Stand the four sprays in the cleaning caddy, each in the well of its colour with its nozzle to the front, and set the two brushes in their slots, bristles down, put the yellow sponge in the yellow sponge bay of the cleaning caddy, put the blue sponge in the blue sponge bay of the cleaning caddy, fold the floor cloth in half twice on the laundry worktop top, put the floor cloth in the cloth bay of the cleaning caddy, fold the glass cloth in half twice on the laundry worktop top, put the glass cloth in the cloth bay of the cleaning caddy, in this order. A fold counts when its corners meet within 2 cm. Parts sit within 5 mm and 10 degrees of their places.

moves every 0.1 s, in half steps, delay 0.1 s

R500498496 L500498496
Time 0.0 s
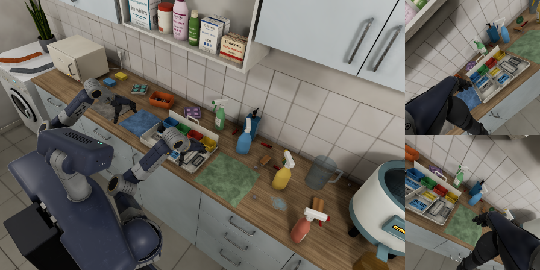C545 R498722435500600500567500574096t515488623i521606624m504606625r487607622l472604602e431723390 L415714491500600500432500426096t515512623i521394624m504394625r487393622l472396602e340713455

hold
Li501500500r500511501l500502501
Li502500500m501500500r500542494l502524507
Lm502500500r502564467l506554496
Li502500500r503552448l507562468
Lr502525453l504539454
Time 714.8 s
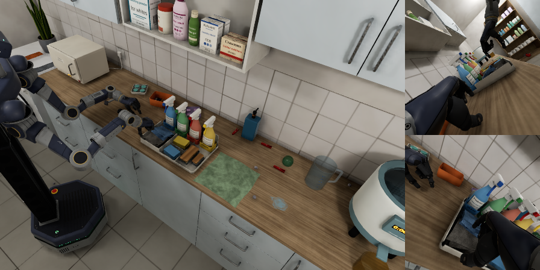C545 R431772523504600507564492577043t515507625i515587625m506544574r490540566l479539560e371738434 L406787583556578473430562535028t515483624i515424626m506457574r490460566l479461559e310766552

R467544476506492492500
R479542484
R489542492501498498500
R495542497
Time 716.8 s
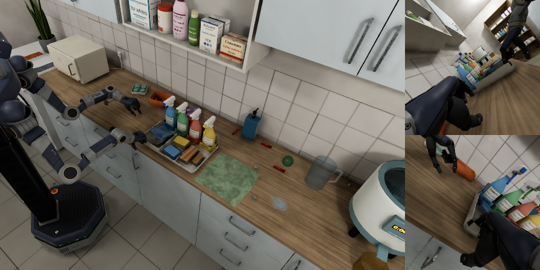C545 R421794519509599512558485580044t515507625i515587625m506544574r490540566l479539560e357753428 L406787583556578473430562535028t515483624i515424626m506457574r490460566l479461559e310766552

R500456500
R506446501i499501500
R513442505499502502500e533462506
R524444515497504505500
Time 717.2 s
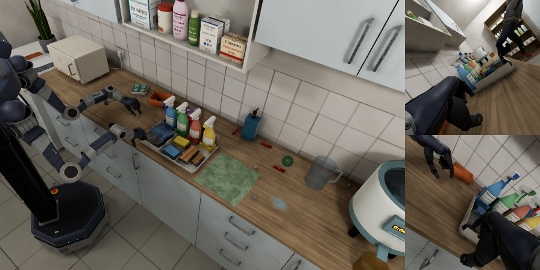C545 R421785519509599512558485580043t515507625i515586625m506544574r490540566l479539560e360750427 L406787583556578473430562535028t515483624i515424626m506457574r490460566l479461559e310766552

R536446521494508508500
R540448528494510508500
R540450528494510508500
R531460523496508507500
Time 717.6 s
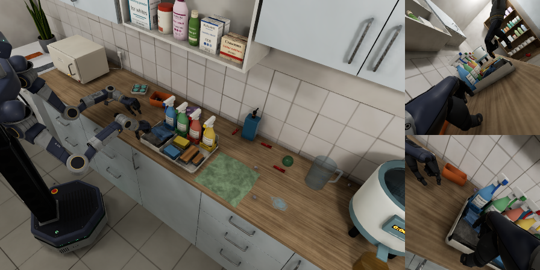C545 R429774523504600508563491577043t515507625i515587625m506544574r490540566l479539560e370740433 L406787583556578473430562535028t515483624i515424626m506457574r490460566l479461559e310766552

R519470515498506504500
R508484506
hold
R497498501500500500500
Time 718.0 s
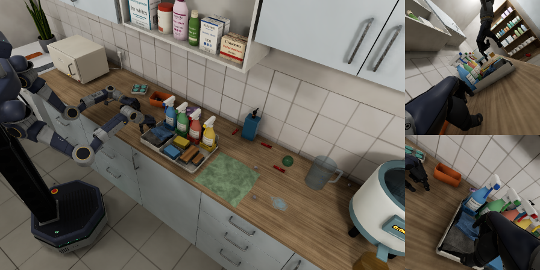C545 R434767527500600505567496574043t515507625i515587625m506544574r490540566l479539560e375733440 L406787583556578473430562535028t515483624i515424626m506457574r490460566l479461559e310766552

hold
hold
R492492489 L496482495
R484484478 L489464490
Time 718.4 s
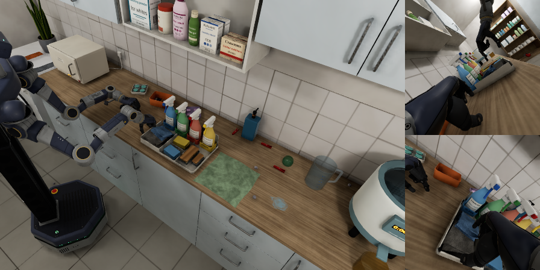C545 R434767527500600505567496574043t515507625i515587625m506544574r490540566l479539560e375733440 L406786583556578473430562535028t515483624i515424626m506457574r490460566l479461559e310766552

R471472465e491494466 L477446483499496502500
R463462454e487490455 L464438479500490504500
R458456446 L445440476502482510500
R457456444 L427448475502476513500
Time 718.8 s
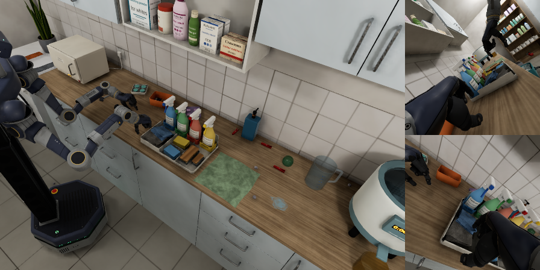C545 R428761518501600506567495574043t515507625i515587625m506544574r490540566l479539560e372732432 L400775579555580477426560531028t515483624i515424626m506457574r490460566l479461559e307768547

R461456446 L420452476503472515500e437528465
R462460451 L417454477502470517500e438524472
R471470465 L419456478502470517500e442520481
R481480476 L423460480503470515500e452516488
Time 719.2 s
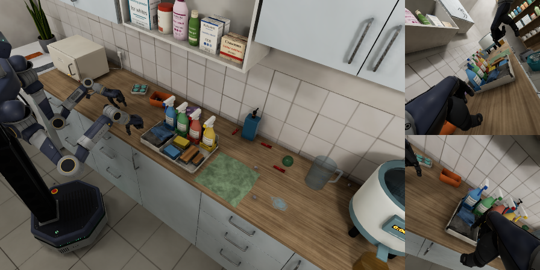C545 R420752506501600506567495574043t515507625i515587625m506544574r490540566l479539560e367732422 L383764574549586490415550515028t515483624i515424626m506457574r490460566l479461559e293774540

R489488490 L438470485502476513500e469510490
R495496497 L457480491500484509500
L479490496
hold
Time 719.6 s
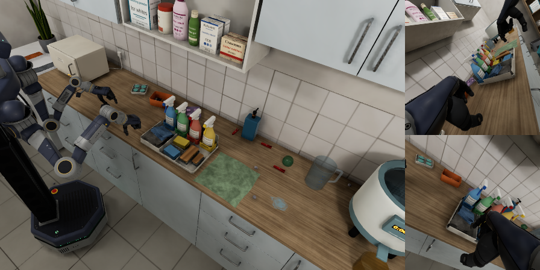C545 R418750504501600506567495574043t515507625i515587625m506544574r490540566l479539560e366731419 L371758572544590499410544501028t515483624i515424626m506457574r490460566l479461559e284777538

L497500501
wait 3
R496498503
R496496503
hold
